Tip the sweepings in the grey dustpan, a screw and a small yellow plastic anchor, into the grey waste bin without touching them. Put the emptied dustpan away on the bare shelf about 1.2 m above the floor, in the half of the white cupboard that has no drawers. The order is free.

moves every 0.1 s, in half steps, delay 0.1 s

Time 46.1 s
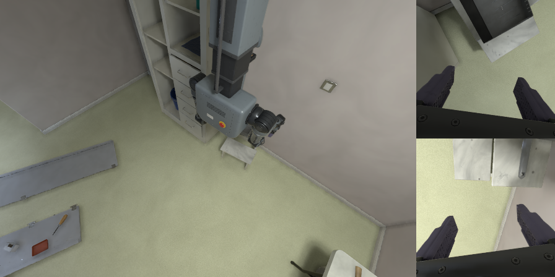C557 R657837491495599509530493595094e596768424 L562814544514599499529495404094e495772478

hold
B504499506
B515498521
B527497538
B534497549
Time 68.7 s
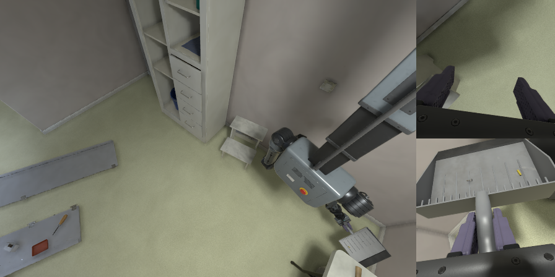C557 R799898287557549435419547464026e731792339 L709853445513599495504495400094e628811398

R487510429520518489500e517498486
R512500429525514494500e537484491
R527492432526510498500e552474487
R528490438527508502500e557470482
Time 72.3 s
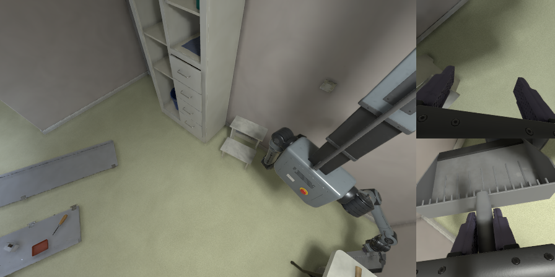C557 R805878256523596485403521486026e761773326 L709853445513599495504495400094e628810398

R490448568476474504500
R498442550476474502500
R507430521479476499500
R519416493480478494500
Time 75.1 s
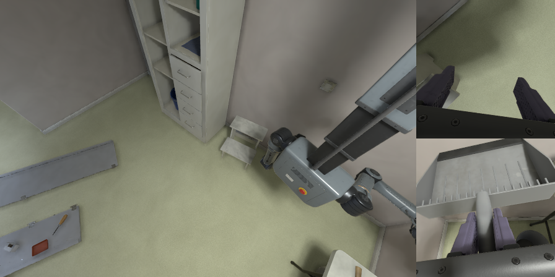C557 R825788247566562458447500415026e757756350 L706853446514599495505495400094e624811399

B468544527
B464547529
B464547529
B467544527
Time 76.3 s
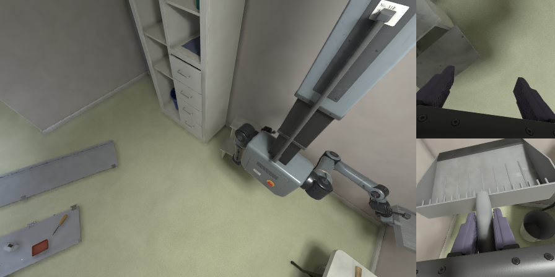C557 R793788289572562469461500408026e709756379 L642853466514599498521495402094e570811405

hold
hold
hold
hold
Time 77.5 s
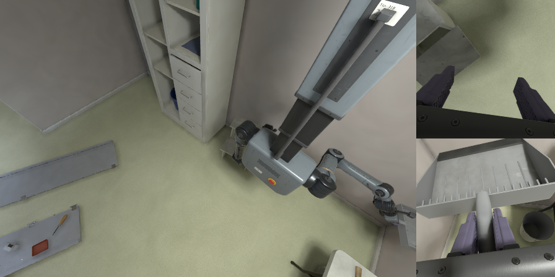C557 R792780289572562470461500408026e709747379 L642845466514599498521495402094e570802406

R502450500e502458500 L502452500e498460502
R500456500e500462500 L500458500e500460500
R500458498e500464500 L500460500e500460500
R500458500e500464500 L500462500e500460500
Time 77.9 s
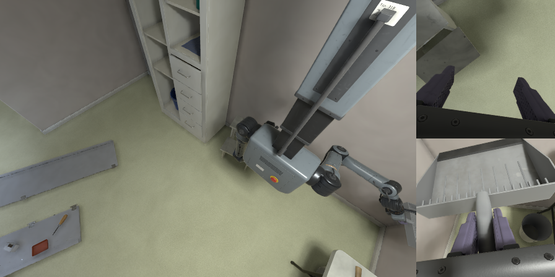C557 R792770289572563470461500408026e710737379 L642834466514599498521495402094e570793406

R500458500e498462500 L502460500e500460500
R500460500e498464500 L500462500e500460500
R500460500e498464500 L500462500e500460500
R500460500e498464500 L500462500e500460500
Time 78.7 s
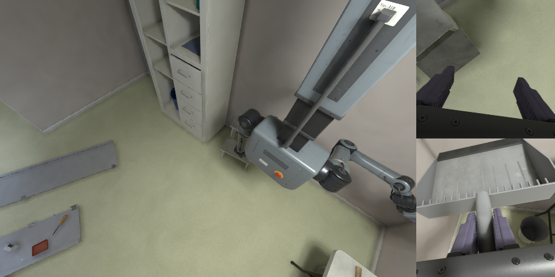C557 R792753289572563470461500408026e710720379 L642817466514599498521495402094e570776406

R500460498e498464500 L500462500e500460500
R500460500e498464500 L500462500e500460500
R500458500e498464500 L502462500e500460500
R500458500e498464500 L502462500e500460500
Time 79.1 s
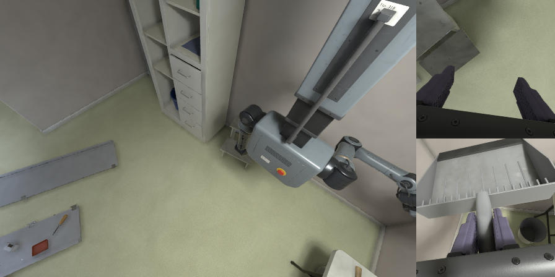C557 R792744289572562470461500408026e710711379 L642808466514599498522495402094e570767406

R500460500e498464500 L500462500e500460500
R502460500e500464500 L500462498e500460500
R500460500e500464500 L500462498e500460500
R500458500e498464500 L502462500e500460500
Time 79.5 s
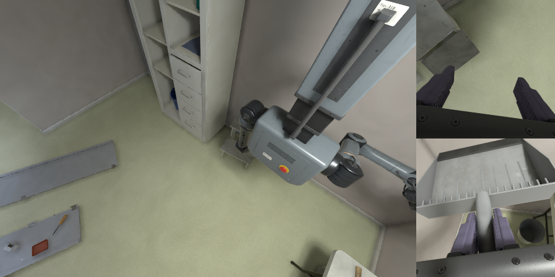C557 R792735289572563470461500408026e710702379 L642800466514599498522495402094e570759406

R500456500e500462500 L500458500e500460500
R502458500e500462500 L500460500e500460500
R502460498e498464500 L500464500e500460500
R500460500e498464500 L502462500e500460500
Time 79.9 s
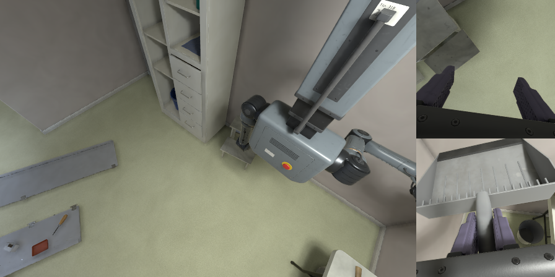C557 R792726289572562470461500408026e710694379 L642791466514599498521495402094e570750406

R500458500e500462500 L502458500e500460500
R500460500e498464500 L500462500e500460500
R500460500e498464500 L500462500e500460498
R500458500e500462500 L500460500e500460500
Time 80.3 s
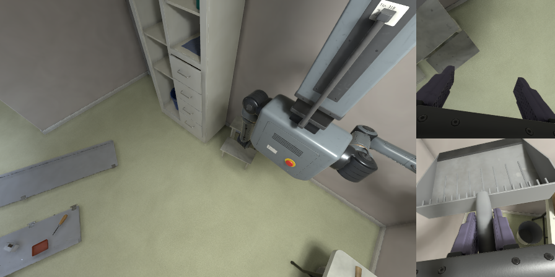C557 R792718289572562470461500408026e710685379 L642782466514599498522495402094e570741406

R500458500e500462500 L502460500e500460500
R500458500e498464500 L502462500e500460500
R500460500e498466500 L500464500e500460500
R500460500e498464500 L500462500e500460500
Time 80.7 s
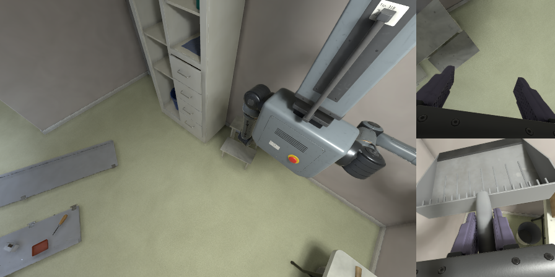C557 R792709289572563470461500408026e710676379 L642774466514599498521495402094e570733406

R502458500e500464500 L500460500e500460500
R502458500e500464500 L500462500e500460500
R500462500e498466500 L500466500e500460498
R500470500e496468500 L500470500e502460496
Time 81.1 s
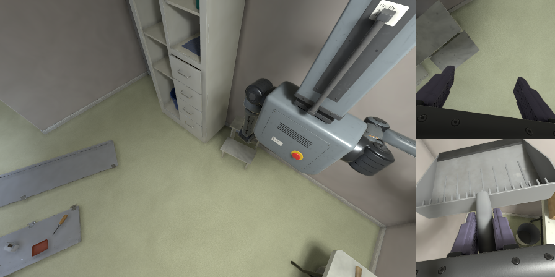C557 R792701289572562470461500408026e710668379 L642765466514599498522495402094e570724406

R500476500e496476500 L500476500e502466496
R500482500e496486500 L500484498e500478498
R500488500e498494500 L500492498e500490500
Re498496500
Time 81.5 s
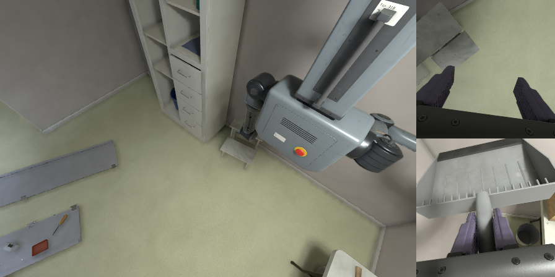C557 R792696289572562470461500408026e709662379 L642760466514599498521495402094e570717405

hold
hold
hold
B498504502
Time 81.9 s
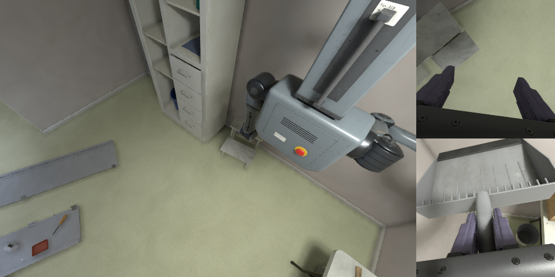C557 R792695289572562470461500408026e709661379 L642760466514599498521495402094e570717405

B496509504
B493514506
B491518508
B488523510
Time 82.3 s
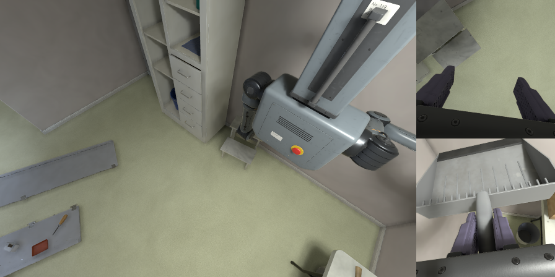C557 R789695293572562471462500407026e705661381 L636760468514599498523495403094e566717406

B486528512
B484532513
B482536515
B479540517
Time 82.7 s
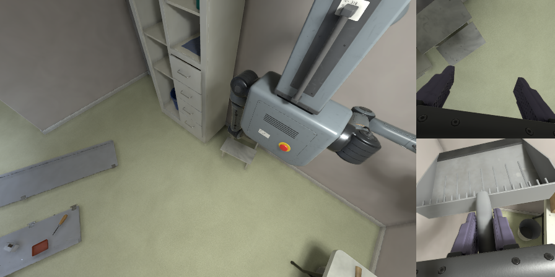C557 R777695304573562473466500406026e692661389 L618760474514599499526495404094e552717409

B477544519
B476547520
B474550521
B472553523
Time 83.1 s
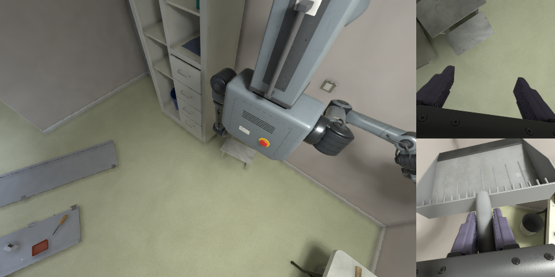C557 R759695321575562478471500404026e669661400 L589760481514599499532495405094e528717412

B471556524
B470558525
B469560526
B468562527
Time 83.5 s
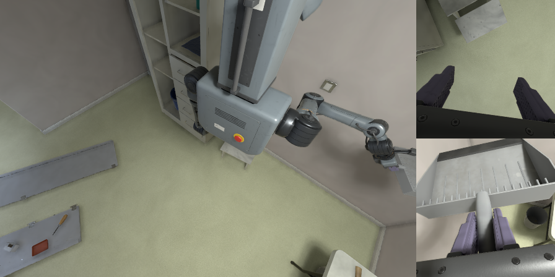C557 R734695341576562483479500402026e640661413 L553759487514599500539495408094e498717414

B467563527
B466564527
B466564528
B466564528
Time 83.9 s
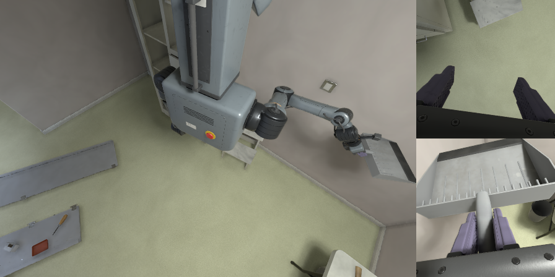C557 R704695361577562490487500401026e605661424 L512760492514599502547495412094e463717414

B466564528
B466564528
B467564527
B468562526
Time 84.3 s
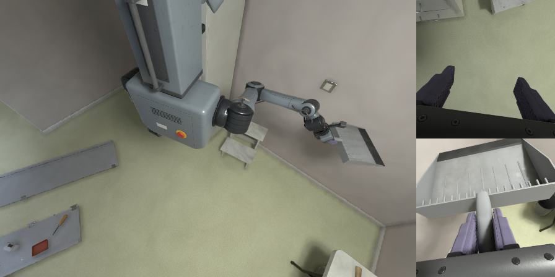C557 R673695379578562497496500400026e568661433 L470760492514599503554495416094e428717411

B469560526
B469559526
B470557524
B472554523
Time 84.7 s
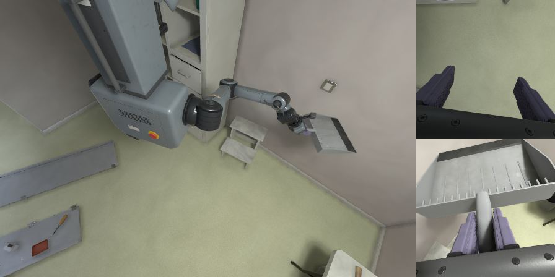C557 R642695393578562503504500400026e533661438 L430759490514599504561495421094e395717405

B474551522
B475548521
B477545519
B479541518
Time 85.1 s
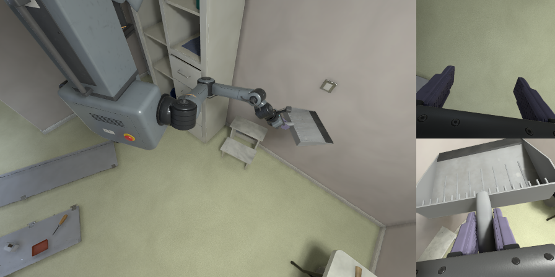C557 R615695402578563508510500401026e503661441 L398759485513599505566495425094e368717398

B481537516
B483533514
B485529512
B488525511
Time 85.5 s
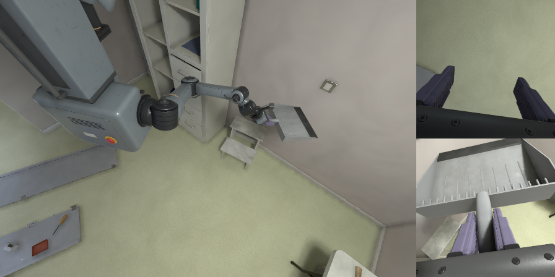C557 R596695408577562512515500401026e481661441 L375760480513599505569495428094e348717392

B490520509
B492516507
B495511504
B497506502
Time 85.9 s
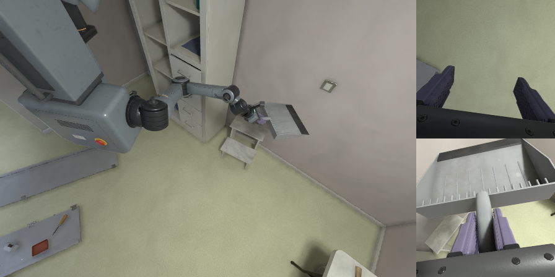C557 R586695411577562514518500402026e468661441 L363760477513599506571495430094e337717388

B499503503
B501508510
B501519521
B501530533
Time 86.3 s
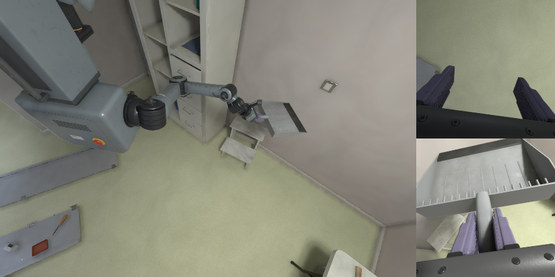C557 R582695415577562515520500402026e464661442 L358760477513599506573495432094e334717387

B500540543
B500549553
B499555560
B499560566
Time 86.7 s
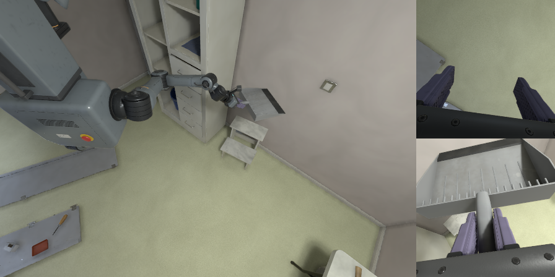C557 R555695446574562526533500406026e438661454 L324760475512599508582495443094e315717383

B499564570
B499566573
B498566573
B498564571
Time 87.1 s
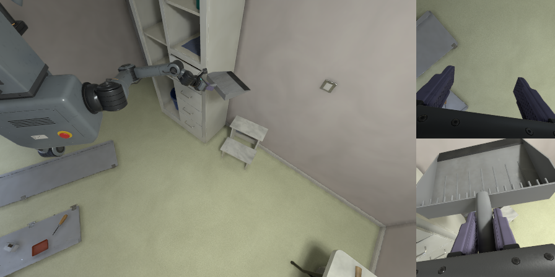C557 R505695484566563541553500415026e390661467 L273759463510599510592495462094e285717371

B499560567
B499555562
B499549554
B500541545
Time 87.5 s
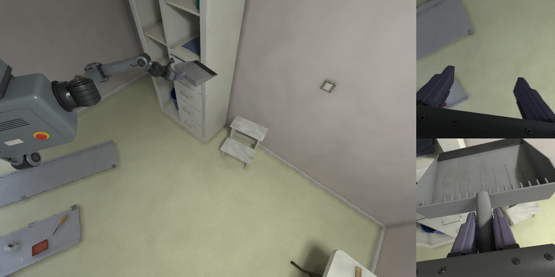C557 R453695509557562554569500428026e342661469 L230759441508599512598495481094e260717353

B500532536
B501522525
R504496500501500497500 B501512513
hold
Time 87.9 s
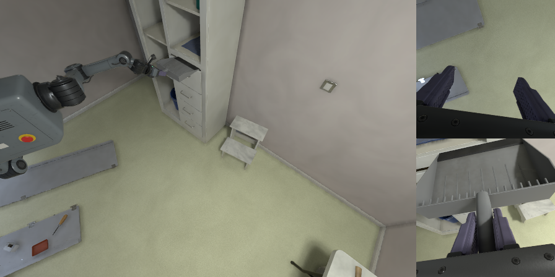C557 R426695517551563559576500435026e316661465 L211759427506599513599495491094e248717341

hold
hold
R498498501
hold
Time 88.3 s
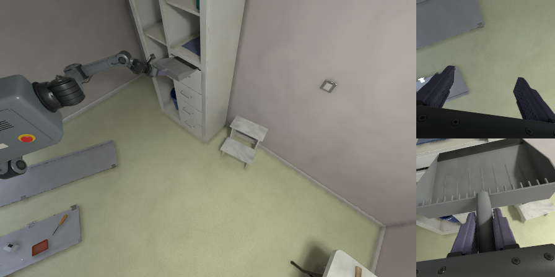C557 R426695517551562559576499435026e315661465 L211760428506599513599495491094e247717341

hold
hold
R500498500 B502501500
B508503500
B516506500
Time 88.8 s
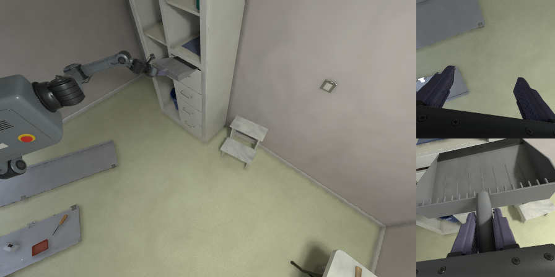C557 R425695517551562559576499435026e314661465 L211760428507599513599495491094e247717341

B526509500
B534513500
B541516501
B547518501
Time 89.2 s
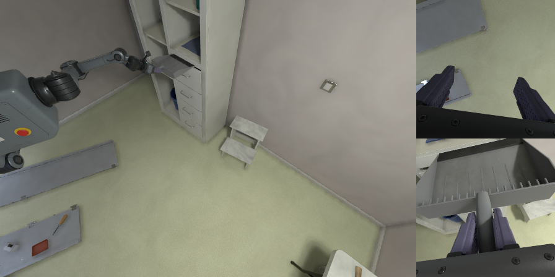C557 R415695526551562559576499435026e306662473 L201760437506599513599495491094e238717348

B553520500
B557522500
B561523500
B563523501
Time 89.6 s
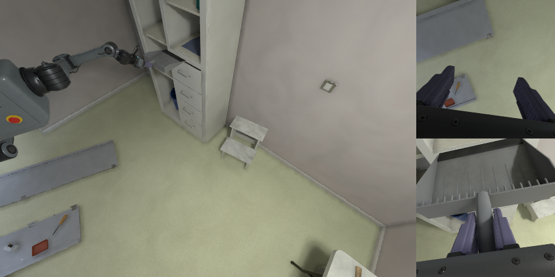C557 R396695543551562559576499435026e288662489 L181760453506599513599495491094e220717364

B564524501
B563524501
B562523500
B559522500
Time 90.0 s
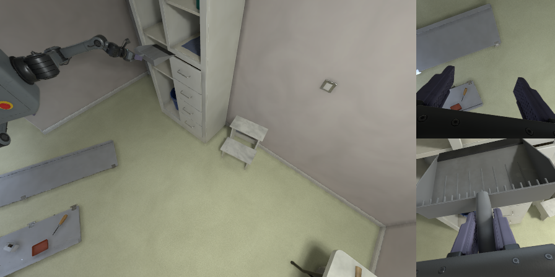C557 R373695564551562559576500435026e265661509 L159759473506599513599495491094e198717384

B555521500
B550520501
B545517501
B538514500
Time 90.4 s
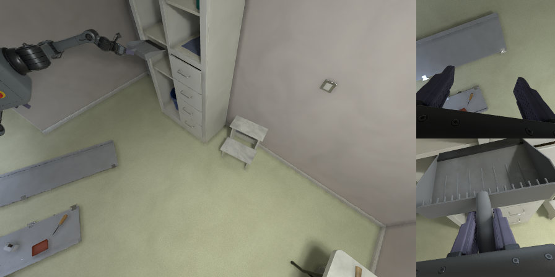C557 R353695581551562559576500435026e245662526 L139759490506599513599495491094e178717402

B530511500
B522509500
B514505500
B507502500
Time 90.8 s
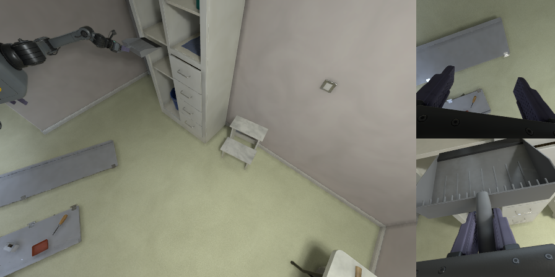C557 R343695589551562559576500435026e233662536 L129759499506599513599495491094e166717412

B510498500
B522493500
B537489500
B548487499
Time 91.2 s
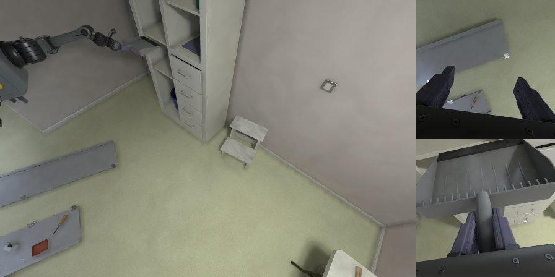C557 R342695596551562559576499435026e232662542 L128760505506599513599495491094e165717417

B551487499
B545488500
B534491500
B519495500
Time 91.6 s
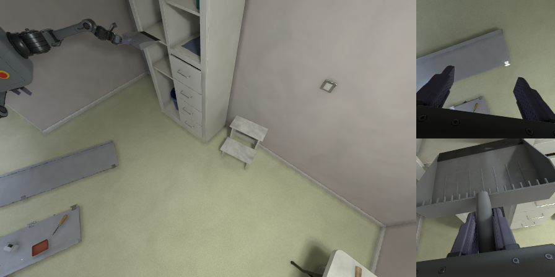C557 R337695617551562559576500435026e227661563 L123759527506599513599495491094e160717438

B507496500
B504489500
B509476500
B515464500
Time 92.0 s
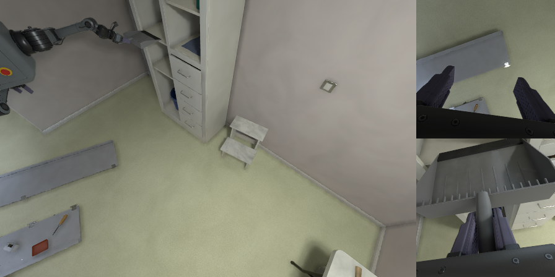C557 R339696622551563559576499435026e227662569 L124760532506599512599495491094e160717445

B520455500
B524448500
B526445500
B525446500
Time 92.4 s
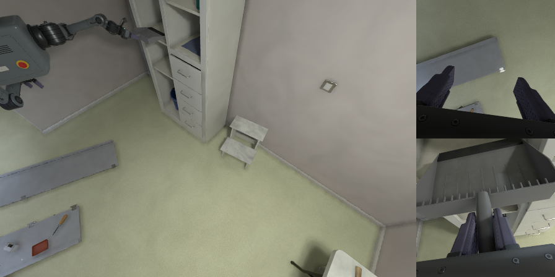C557 R353695640551562559576499435026e240662585 L139759550506599513599495491094e173717461

B523450500
B520457500
B516466500
B510477500
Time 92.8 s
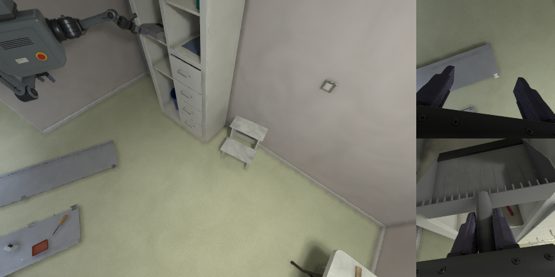C557 R367695659551562559576499435026e255662605 L153759569506599513599495491094e188717480

B504490500
hold
hold
hold
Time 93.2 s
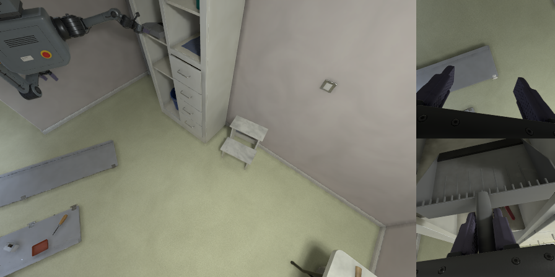C557 R370695662551563559576500435026e259661610 L155760572506599513599495491094e192717486

hold
hold
R509500512
R521502526
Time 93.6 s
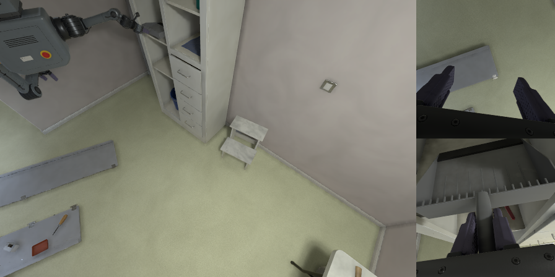C557 R370695662551562559576499435026e259662610 L155759572506599513599495491094e192717485

R534502545
R546504559
R555506571
R561506580
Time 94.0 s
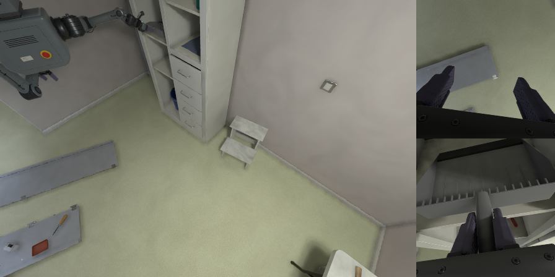C557 R378697674551563559576499435026e267661614 L155759572506599513599495491094e192717486

R565506584
R565508584504498499500
R562510579
R555512571
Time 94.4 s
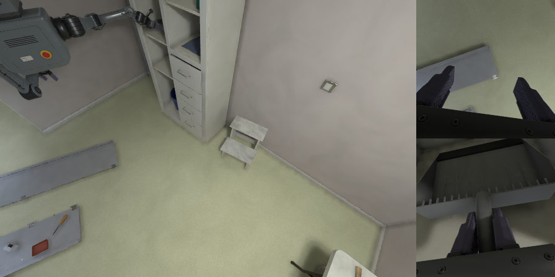C557 R392699692551563559576500435026e284658620 L155759572506599513599495491094e192717486

R542518554
R530524538
R520526524
R513522517
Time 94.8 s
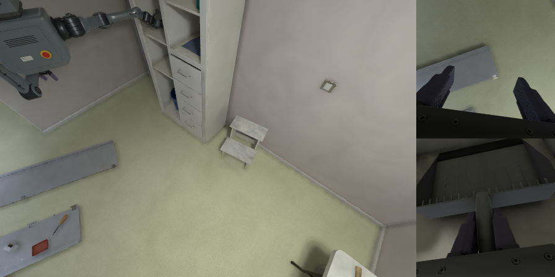C557 R401704703551562560576500436026e300656621 L155760572506599513599495491094e192717486

R507512508
hold
hold
R500500500
R500504500
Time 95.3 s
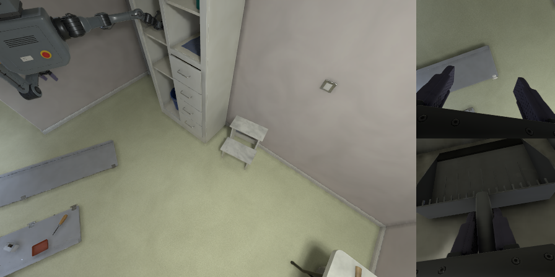C557 R402707704550562560577500436026e303657621 L155760572506599513599495491094e192717486

R500508500
R501508502
R501508502
R502508499
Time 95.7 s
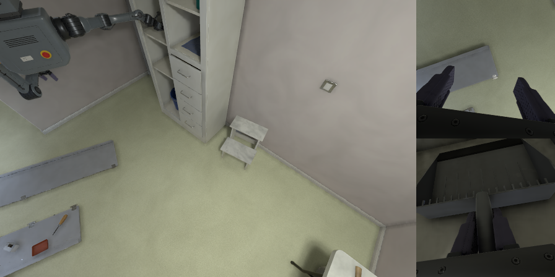C557 R402709704550562560577500436026e304658620 L155759572506599513599495491094e192717486

R502510499
R500510500
R499498498
hold
